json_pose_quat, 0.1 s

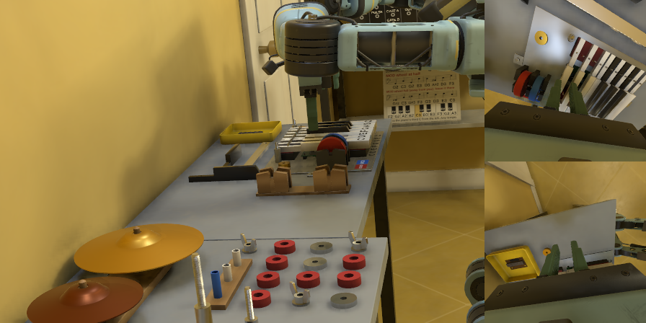R 469 -256 105, 1 0 -100, -100 -1 -1, 23. L 463 52 78, 2 0 -100, 20 -98 0, 17. Base. Camera 146 1732 468, 27 -93 -26, -96 -25 -11
{"right": {"position": [0.469, -0.256, 0.105], "rotation": [0.003, -0.710, 0.704, -0.005], "gripper": 0.023}, "left": {"position": [0.463, 0.052, 0.078], "rotation": [0.001, 0.995, 0.099, 0.008], "gripper": 0.017}, "base": [0.000, 0.000, 0.000]}

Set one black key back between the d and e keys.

{"right": {"position": [0.470, -0.256, 0.105]}, "left": {"position": [0.520, 0.050, 0.082], "rotation": [0.000, 0.953, 0.303, 0.008], "gripper": 0.024}}
